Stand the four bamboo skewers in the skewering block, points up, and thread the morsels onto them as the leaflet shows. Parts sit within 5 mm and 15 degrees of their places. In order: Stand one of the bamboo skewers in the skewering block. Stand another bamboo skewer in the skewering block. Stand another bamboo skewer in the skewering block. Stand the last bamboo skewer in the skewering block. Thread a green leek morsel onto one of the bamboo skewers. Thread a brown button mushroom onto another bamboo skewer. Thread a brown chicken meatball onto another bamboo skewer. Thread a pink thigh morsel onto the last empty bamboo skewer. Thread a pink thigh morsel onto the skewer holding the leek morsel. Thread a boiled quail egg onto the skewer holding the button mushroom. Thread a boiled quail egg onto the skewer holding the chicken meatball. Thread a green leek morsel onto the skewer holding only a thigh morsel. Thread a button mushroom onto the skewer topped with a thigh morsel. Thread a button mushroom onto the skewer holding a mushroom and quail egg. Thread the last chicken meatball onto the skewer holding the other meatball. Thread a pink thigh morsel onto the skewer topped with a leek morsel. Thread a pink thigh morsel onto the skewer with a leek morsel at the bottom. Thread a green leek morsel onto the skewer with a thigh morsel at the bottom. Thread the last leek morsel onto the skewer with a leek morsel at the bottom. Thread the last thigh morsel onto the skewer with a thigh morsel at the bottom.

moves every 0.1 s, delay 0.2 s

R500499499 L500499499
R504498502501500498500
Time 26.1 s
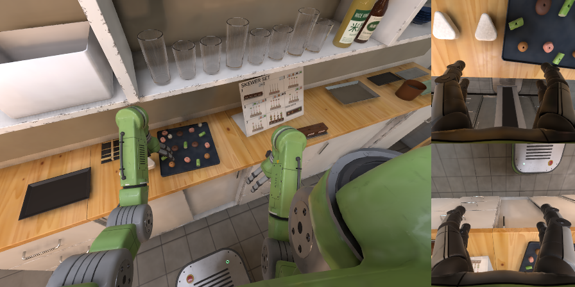C553 R552662325500600500406500465126t518426647i518574647m482574647r482426647e541626253 L435662347500600500594500535126t518574647i518426647m482426647r482574647e443627275 E479553

R510495506502500496500
R519490511503501493500e501495507
R528485515505502489500e501490509
R537480517506502485500e502489511 Le500499500
R544475519506503483500e503493514
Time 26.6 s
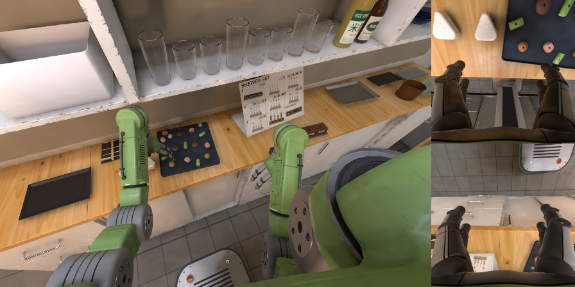C553 R558659328507600503406508466126t518426647i518574647m482574647r482426647e542626255 L435662347500600500594500535126t518574647i518426647m482426647r482574647e443627275 E479553

R549472517505504481500e504496517
R553471514504505480500e504498518
R556474507501505479500e505499517
R559477501499506479500e506500516
R560481494496507480500e507501515
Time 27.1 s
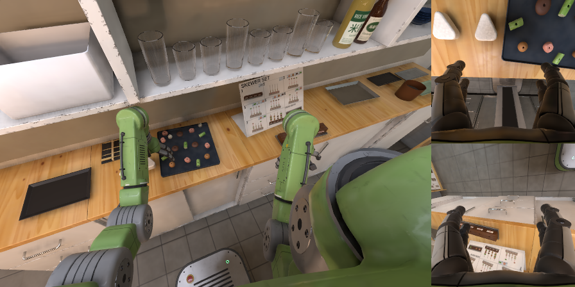C553 R584647337538592509412539473126t518426647i518574647m482574647r482426647e543622263 L435662347500600500594500535126t518574647i518426647m482426647r482574647e443627275 E479553

R560486488493508481500e508502514
R556491484491507482500e508502512
R549495482490506485500e508505510
R540499482490505488500
R530501484491504491500
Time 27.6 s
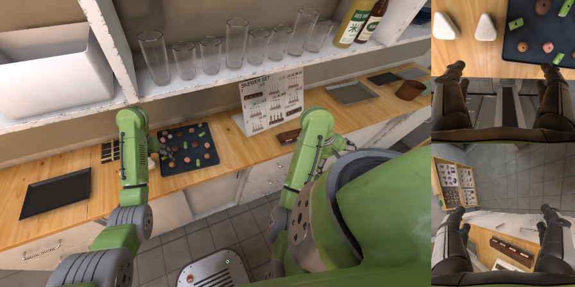C553 R615639332565575493425562477126t518426647i518574647m482574647r482426647e547622271 L435662347500600500594500535126t518574647i518426647m482426647r482574647e443627275 E479553

R520501487493503494500
R512501491496502497500 L499499498
R507499494498501498500
hold
hold
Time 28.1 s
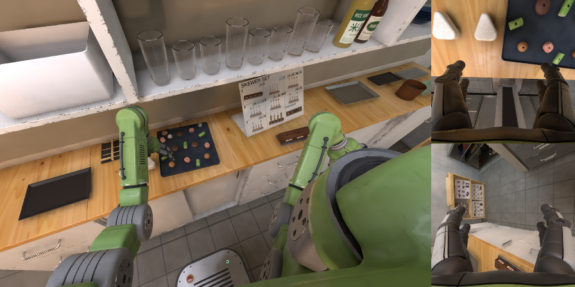C553 R628639326572566480431567473126t518426647i518574647m482574647r482426647e550624273 L435662347500600500594500535126t518574647i518426647m482426647r482574647e443627275 E479553

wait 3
R499499498
R499499497
hold
R499499498
hold
hold
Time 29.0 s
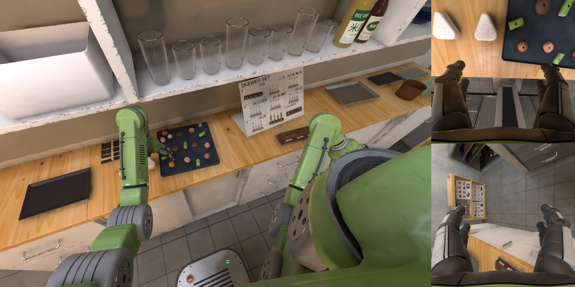C553 R628639326573566480431568473126t518426647i518574647m482574647r482426647e550624273 L435662347500600500594500535126t518574647i518426647m482426647r482574647e443627275 E479553

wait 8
L499499498t500499500i500501500m500501500r500499500
L498498495501502496500t500494500i500506500m500506500r500494500
L495497491502504492500t500488500i500512500m500512500r500488500
L492498486504507487500t500489500i500512500m500512500r500488500
L491501482506509482500t500491500i500511500m500511500r500489500
L491507482509508480500t500494500i500511500m500511500r500489500
L492512484510507480500t500495500i500511500m500511500r500489500
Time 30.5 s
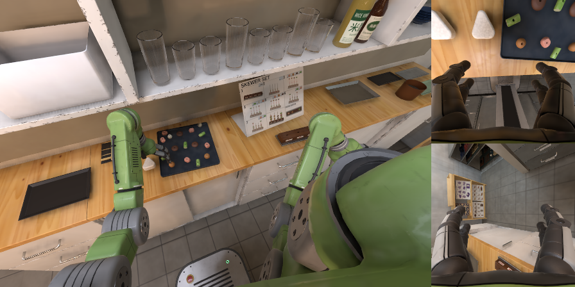C553 R628639325573566480431567473126t518426647i518574647m482574647r482426647e549624273 L433661344510599502595489530110t518563647i518437647m482437647r482563647e440628272 E479553

L495515486510505483500t500495500i500511500m500511500r500489500
L498515485510503486500t500493499i500511497m500511497r500489497
L501513478509502490500t500492500i500511493m500511493r500489493
L502509468507502494500t500491500i500512488m500512488r500488488
L505498458505502497500t500491498i500512487m500512487r500488487
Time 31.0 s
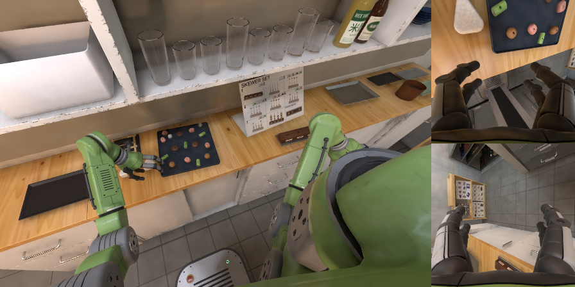C553 R628639326573566480431568473126t518426647i518574647m482574647r482426647e550624273 L432667337542590516589456514084t518554647i518453646m482453646r482547646e434636259 E479553

L507486454503500498500t500491493i500511490m500511490r500489490
L511478457501498503500t500491490i500510495m500510495r500490495
L515478463498495508500t500490487i500509498m500509498r500491498
L520487473498492512500t500489490i500512500m500512500r500488500e521491469
L523497482499490513500t500491494i500511500m500511500r500489500e520498471
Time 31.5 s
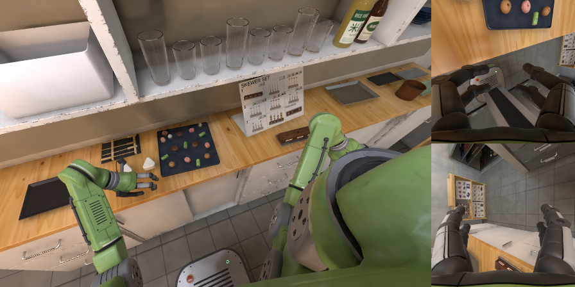C553 R628639326573566480431568473126t518426647i518574647m482574647r482426647e550624274 L434664317545586524587451510051t518539640i518472631m482472631r482528631e439643241 E479553

L524500493501489513500t500493498i500505500m500505500r500495500e515503477
L524499501501488512500t500493500i500504500m500504500r500496500
L519491505497491512500t500490500
L512486505491494512500t500498499i500504498m500504498r500496498
L507483504488497509500t500494496i500511494m500511494r500489494
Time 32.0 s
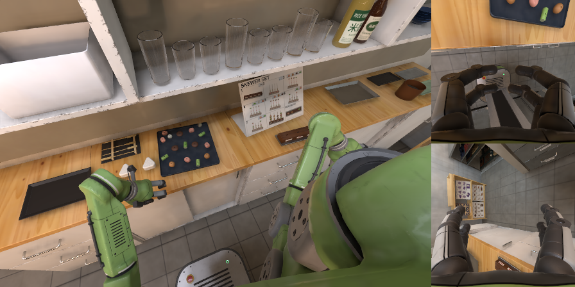C553 R628639326573566480431568473126t518426647i518574647m482574647r482426647e549624274 L445661310520594529592472526025t518525631i518483631m482483631r482516631e448642228 E479553

L504483502487499507500t500496500i500499500m500499500r500501500
L502481499488500505500t500495499i500503499m500503499r500497499
L501478496490500504500t500498502i500494503m500494503r500506503
L500480496492500502500
L500485496494500501500
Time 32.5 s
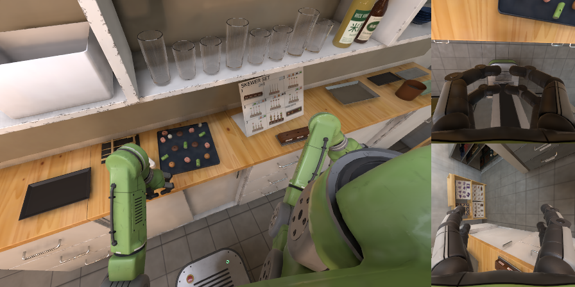C553 R628639326573566480431568473126t518426647i518574647m482574647r482426647e550624273 L449654311503599510594494535011t518516630i518488629m482488629r482512629e449627236 E479553

L500490497497500501500
L500494498498500501500
hold
hold
hold
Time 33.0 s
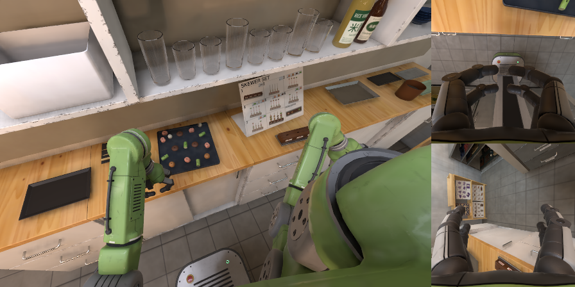C553 R628639326573566480431568473126t518426647i518574647m482574647r482426647e550624274 L449647310500600500594500535014t518515631i518485630m482485630r482515630e449613238 E479553

hold
L499499498
hold
L499499498
hold
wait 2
